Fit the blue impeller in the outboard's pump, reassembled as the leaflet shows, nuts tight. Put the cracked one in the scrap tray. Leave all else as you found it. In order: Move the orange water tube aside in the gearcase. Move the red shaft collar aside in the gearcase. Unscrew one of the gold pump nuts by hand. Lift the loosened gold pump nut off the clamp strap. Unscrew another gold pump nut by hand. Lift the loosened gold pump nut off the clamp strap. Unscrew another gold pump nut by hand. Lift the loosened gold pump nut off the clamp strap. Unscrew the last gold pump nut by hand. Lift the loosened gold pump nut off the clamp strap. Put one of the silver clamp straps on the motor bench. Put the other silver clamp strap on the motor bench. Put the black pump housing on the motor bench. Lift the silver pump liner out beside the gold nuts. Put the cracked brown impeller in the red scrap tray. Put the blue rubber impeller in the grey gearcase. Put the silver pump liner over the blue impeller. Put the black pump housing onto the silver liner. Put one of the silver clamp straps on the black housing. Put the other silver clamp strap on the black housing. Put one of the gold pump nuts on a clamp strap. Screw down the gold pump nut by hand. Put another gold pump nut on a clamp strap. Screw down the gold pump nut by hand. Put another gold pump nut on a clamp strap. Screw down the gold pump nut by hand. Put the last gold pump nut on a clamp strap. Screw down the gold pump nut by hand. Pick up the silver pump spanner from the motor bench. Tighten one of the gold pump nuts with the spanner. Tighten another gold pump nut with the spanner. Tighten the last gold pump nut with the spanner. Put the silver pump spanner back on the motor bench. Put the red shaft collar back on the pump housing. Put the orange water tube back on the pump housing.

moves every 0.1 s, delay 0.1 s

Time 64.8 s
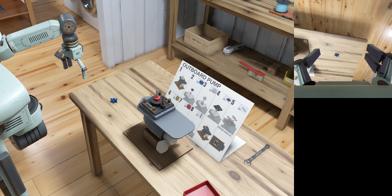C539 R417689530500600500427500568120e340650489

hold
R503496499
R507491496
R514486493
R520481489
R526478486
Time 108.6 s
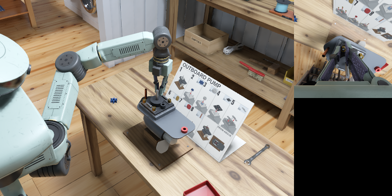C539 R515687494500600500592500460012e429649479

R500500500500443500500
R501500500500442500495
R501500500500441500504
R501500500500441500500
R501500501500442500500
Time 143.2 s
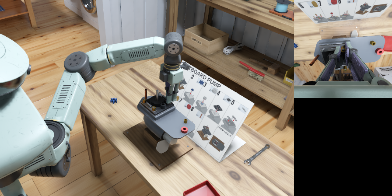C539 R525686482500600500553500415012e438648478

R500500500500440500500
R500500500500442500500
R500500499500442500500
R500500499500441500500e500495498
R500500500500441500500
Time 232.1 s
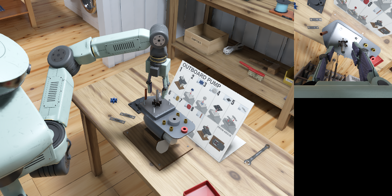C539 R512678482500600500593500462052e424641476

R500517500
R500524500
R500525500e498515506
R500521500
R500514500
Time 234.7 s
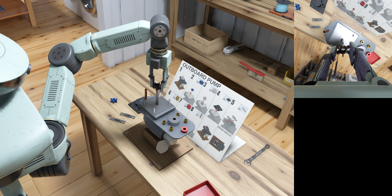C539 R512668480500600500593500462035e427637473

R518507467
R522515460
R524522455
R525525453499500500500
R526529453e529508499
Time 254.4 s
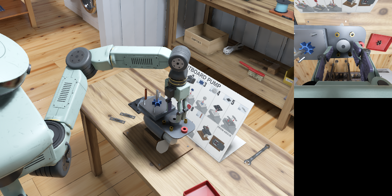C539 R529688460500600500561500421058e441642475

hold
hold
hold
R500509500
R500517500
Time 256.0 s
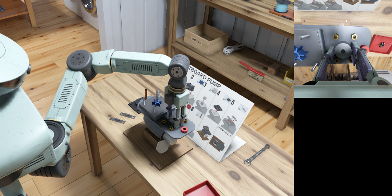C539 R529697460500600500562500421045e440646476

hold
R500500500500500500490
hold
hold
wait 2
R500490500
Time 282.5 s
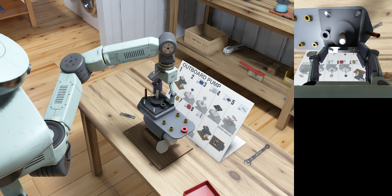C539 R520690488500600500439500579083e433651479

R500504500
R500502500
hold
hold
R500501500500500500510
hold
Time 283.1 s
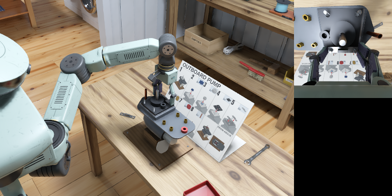C539 R520691488500600500439500579083e433651479

hold
hold
hold
hold
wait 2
R500490500
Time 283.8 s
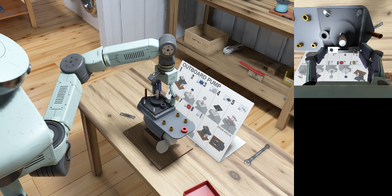C539 R520691488500600500439500579094e433652479

R500480500
R500474502500499500500
R500473506500498500500
R500481516500497500500
R499491527500495500500
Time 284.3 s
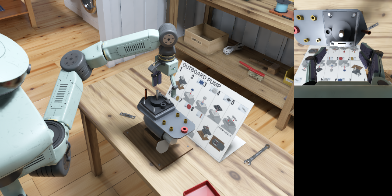C539 R520680490500600500438500578094e434647478

R495506538500493500500
R490519545500492500500
R482530546501491500500
R476537542501491500500
R471541535501490500500
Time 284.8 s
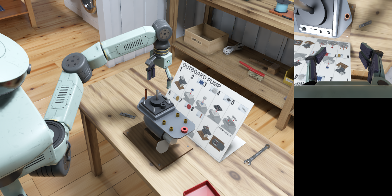C539 R515686510500600499428500570094e434650479

R466545530501490500500
R463546521500490499500
R461546514500490499500
R460548508501490500500
R460548504500490500500
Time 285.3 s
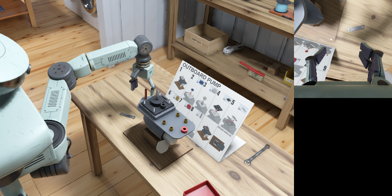C539 R494713524500600500415500553094e417663482

R462546499500491500500
R467543496500492500500
R476536496500493501500
R484529497500494501500
R493519498500496500500
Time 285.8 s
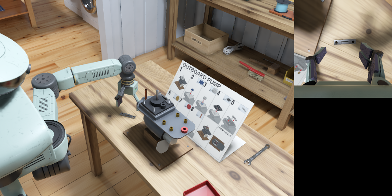C539 R478735523500600500409500541094e399674480

R496513499
R499506499
hold
hold
hold
hold
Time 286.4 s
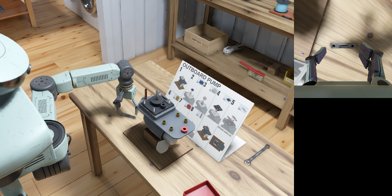C539 R476741523500600500407500537094e397677479

R500509500
R500518500
R500520500
R500516500
R500509500
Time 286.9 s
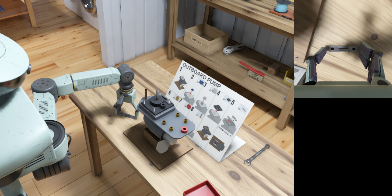C539 R476747523500600500407500537094e397680479

hold
hold
R500499500500501500482
hold
R500500500
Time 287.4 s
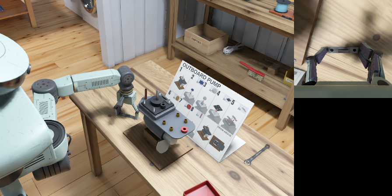C539 R476749523500600500408500538090e397681479

hold
hold
hold
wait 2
R500491500
R500481500
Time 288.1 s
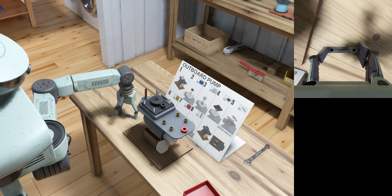C539 R476749523500600500408500538084e397681479

R500469499500502500500
R500460497500505500500
R500452493499507500500
R501447489499508500500
R502444484500509500500
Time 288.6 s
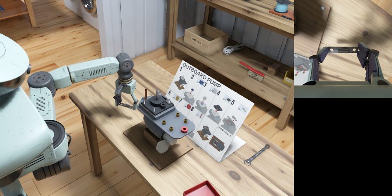C539 R476728520500600500411500545084e396672479

R503445480500509500500
R504448475499508501500
R506449471499508501500
R510451467499509500500
R513454465499509500500
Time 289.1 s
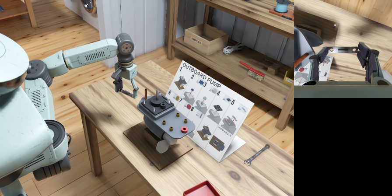C539 R479698507500600500419500559084e396656476

R517459463499509500500
R522463461500508500500
R529468458500508500500
R532477460499508500500
R533489466499508500500
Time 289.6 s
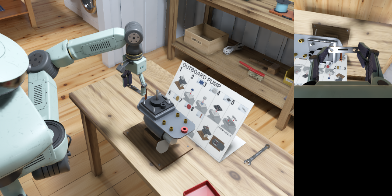C539 R491678486500600501430500571084e403645474

R530501473499507500500
R523513482500505500500
R515520490500504499500
R507520495
R502515499
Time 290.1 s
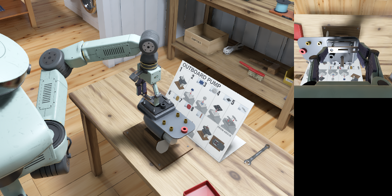C539 R503681475500600500438500578084e416644476

R500507500500500500500
R500502500
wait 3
R500500500
R500501500500501500500
R499503501
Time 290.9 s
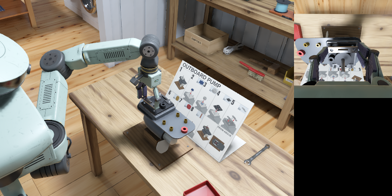C539 R503685475500600500438500579084e416646477

R499505501
R500505500
R500505499
R500505499
R500506500
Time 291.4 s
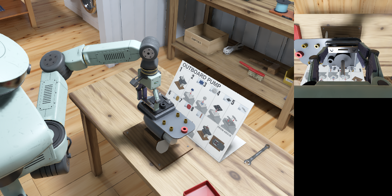C539 R503687475500600500439500579084e415648478

R500506500
R500506500
R500505500
R500504501
hold
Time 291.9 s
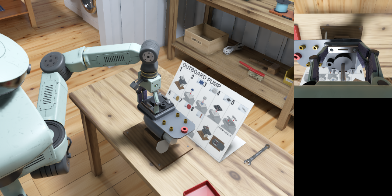C539 R503691475500600500439500579084e415649478

hold
R500500500
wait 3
R500500500500500500510
hold
hold
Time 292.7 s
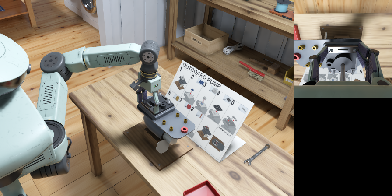C539 R503691475500600500439500579084e415649478

hold
hold
hold
R500491500
R500482500500499500500
R500476499500493500500
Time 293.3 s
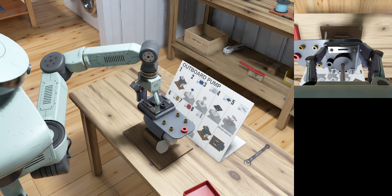C539 R503691475500600500439500579094e415649478

R500475497500485500460
R499478490500473500460
R498485482500463500460
R501494475500455500460
R506503472499451500460e505489495
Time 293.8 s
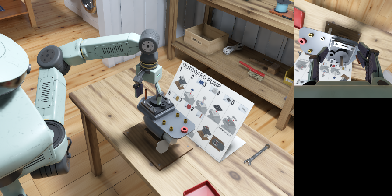C539 R503678471500600500414500550080e415639474

R513511474499449500460e516506505
R519517479499448500460e523514509
R522519486500450500468e523509505
R523518491500453500500e523508504
R520514495500461500500e519505502
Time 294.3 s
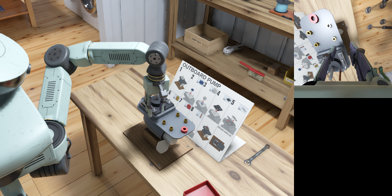C539 R509683459500600500405500467039e423639475

R516512498500468499500e516511504
R510509500500477499500e510513505
R506506500500486500500
R503503500500493500500
hold
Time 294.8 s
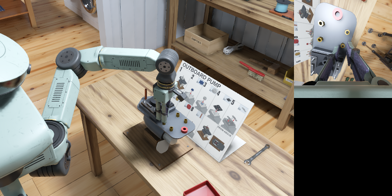C539 R518690457500600500443500418021e431643476

hold
hold
hold
R500506500
R500513500
R500514500
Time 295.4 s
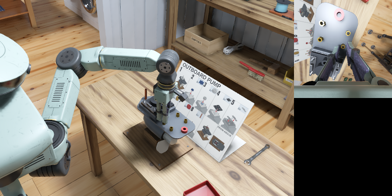C539 R519690457500600500444500417021e431644477

R501509500
R500505500
hold
hold
R500500500500500500479
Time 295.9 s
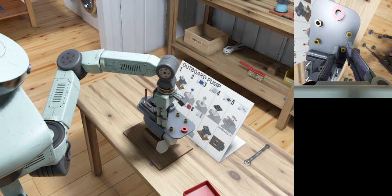C539 R519696457500600500444500417021e431646477

hold
hold
hold
hold
hold
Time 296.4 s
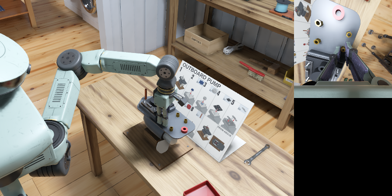C539 R519696457500600500444500417013e431646477

hold
hold
R500491501500498500500
R499481502500494500500
R495473505500487500500
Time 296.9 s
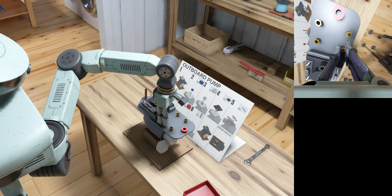C539 R519694457500600500445500416011e431645477

R491468511500480500500
R483469521500474500500
R476475529500471500500e477498499
R471484535500470500500e473505502
R469494538500470501500
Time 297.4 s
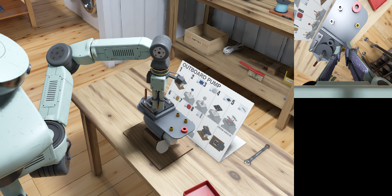C539 R513680464500600500476500403011e423638474

R473502532500474501500
R480508524500480500500
R488512515501486500500
R495512506501493500500
R499507501500497500500
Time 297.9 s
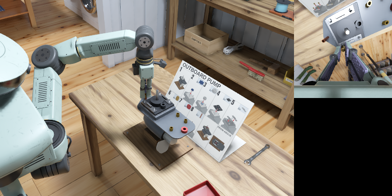C539 R499681481500600500525500403011e411639474

hold
hold
hold
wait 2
R500502500
R500503501
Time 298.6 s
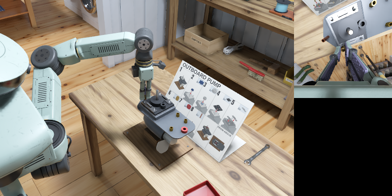C539 R498682481500600500528500404011e410640474

R500505501
R500505500
R500506499
R500505500
R500505500
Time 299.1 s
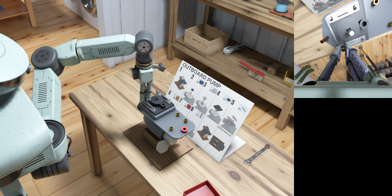C539 R498685481500600500528500404011e410641474

R500505500
hold
hold
R500501500500503500500
R500501500500510500500
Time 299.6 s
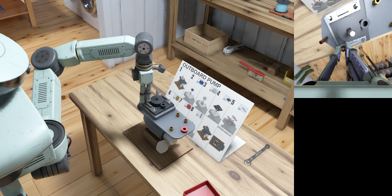C539 R498686481500600500527500404011e410642474

R501501500500528500500
R501501500500547500500
R501501500500556500500
R500501500500559500500e504515506
R500501500500558500500e501503501
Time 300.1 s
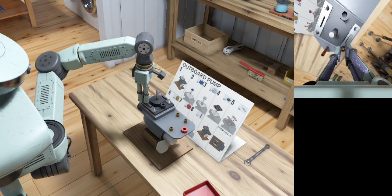C539 R498686481500600500466500406011e411648477

R500501500500558500500
R500501500500558500500e500500500
R500501500500559500500e500500500
R500501500500559500500e498497499
R500501500500559500500
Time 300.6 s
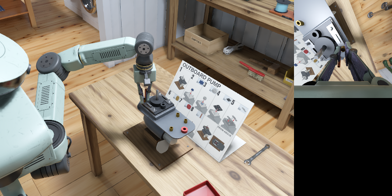C539 R499687481500600500400500498011e412649478

R500501500500558500500e499501500
R500501500500558500500e500501500
R500501500500557500500
R500501500500554500510e500500500
R500500500500532500508
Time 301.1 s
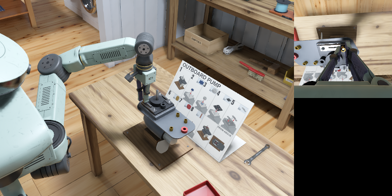C539 R499687481500600500452500587011e412651479

R500500501500504500500e497492497
R501500501500474500500e497488495
R500499500500452500500
R500499499500443500500
R500499500500442500500
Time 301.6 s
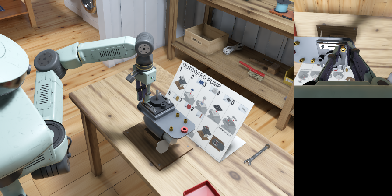C539 R499687481500600500427500568019e411646476

R500500501500442500500e498491496
R500500501500442500500e499498499
R500500500500441500500e499501501
R500500500500442500500e499498499
R500500500500443500500e499500500
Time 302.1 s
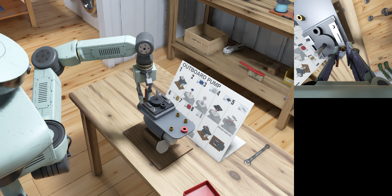C539 R499686481500600500403500476019e410641474

R500500500500443500500e500503501
R500500500500443500500e500500500
R500500500500442500500e500500500
R500500500500441500500e499498499
R500500500500447500489e500504502
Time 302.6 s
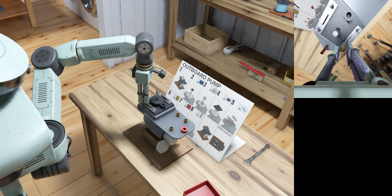C539 R499686481500600500486500401019e410641474

R500500500500468500500e501508504
R500500500500498500500
R500500500501527500500
R500500500500547500500
R500500500500556500495
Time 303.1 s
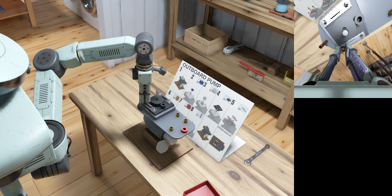C539 R499686481500600500507500400012e410644476

R500500500500559500500e503510504
R500500500500559500504e501503501
R500500500500558500500e499498499
R500500500500558500500e500500500
R500500500500558500500e501503501
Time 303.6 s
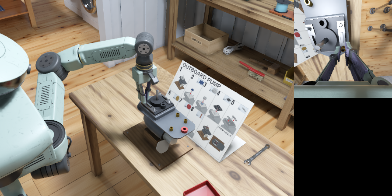C539 R499687481500600500410500457012e411649478

R500500500500557500500e500500500
R500500500500557500500e500500500
R500500500500559500500e500497499
R500500500500558500500
R500500500500558500500e500503501
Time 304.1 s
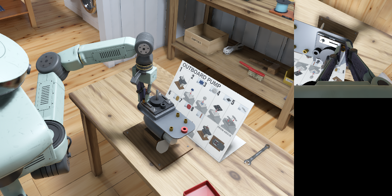C539 R499687481500600500420500560012e411649478

R500500501500554500500e500500500
R500500501500534500500
R500500501500512500500
hold
hold
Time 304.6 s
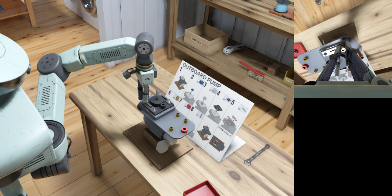C539 R498687481500600500471500596012e412651478

R500500500500497500510
R500500500500490500507
R500500500500471500500
R500500500501452500500
R500499500501444500500e495479491
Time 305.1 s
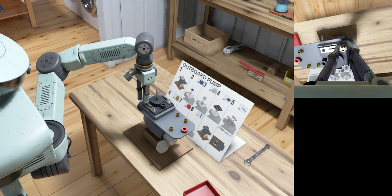C539 R498687481500600500443500582019e411649478

R500500500500443500500
R500500501500442500500e497485493
R500500501500442499500e498493497
R500500500500441499500e499502501
R500500500500443500500e500501500
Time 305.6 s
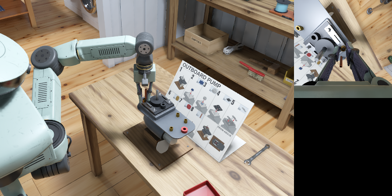C539 R499686481500600500401500487019e410640474

R500500500500443500500e501503501
R500499500500442500500
R500500500500442500500e500500500
R500500500500441500500e500502501
R500500500500443500500e500503502
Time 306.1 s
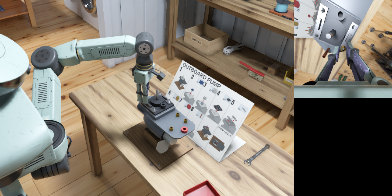C539 R498686481500600500465500406019e410640474

R500500500500446500490
R500500500500470500500
R500500500500497500500
R500500500500526500500
R500500500500548500500
